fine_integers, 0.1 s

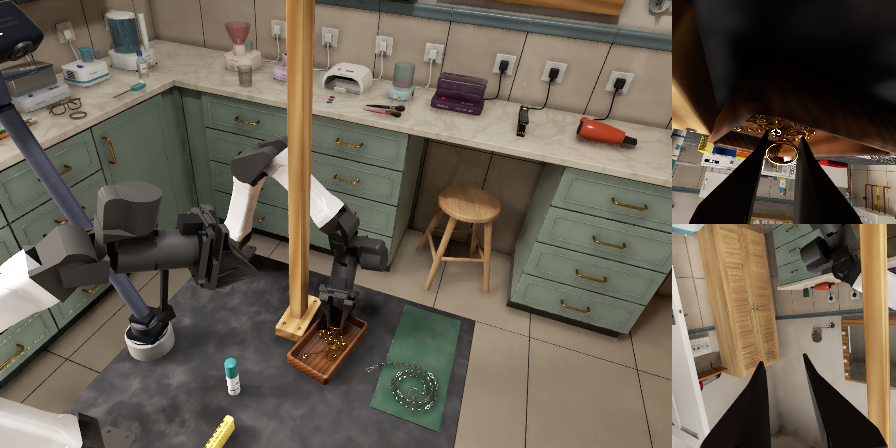R 289 -66 374, 69 67 -27, -71 70 -7, 34. L 401 147 34, 3 -71 -70, 100 4 0, 27. Camera 539 -558 868, -17 79 -60, 97 25 5
28886,-6637,37444,-7648,17039,4861,3351,40052,14707,3355,17106,17857,-7203,2684

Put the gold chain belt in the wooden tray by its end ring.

28884,-6614,37444,-7654,17031,4864,3351,40347,14908,2521,17267,17985,-6811,2483
